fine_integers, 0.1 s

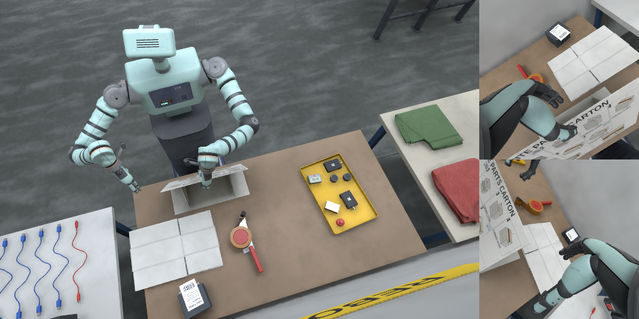R 417 -259 380, -16 -7 -98, 91 36 -18, 81, tips 13 -10 103, 18 89 104, 3 90 105. L 481 22 335, -48 -27 -84, -87 -1 50, 43, tips 12 -12 104, 18 -67 105, 4 -67 105. Base. Camera 973 68 1480, -42 11 -90, 31 95 -2
41739,-25917,38008,-17052,-25097,2266,8060,1266,-1038,10329,1781,8901,10427,342,8964,10528,48131,2223,33507,18991,-17472,-2391,4309,1238,-1155,10400,1770,-6725,10527,357,-6723,10480,0,0,0

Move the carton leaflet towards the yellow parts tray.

41773,-26008,37973,-17040,-25087,2236,8060,1258,-1031,10331,1784,8896,10429,337,8961,10529,48157,2136,33490,18999,-17469,-2412,4346,1234,-1122,10402,1766,-6806,10522,356,-6744,10484,530,2840,-232
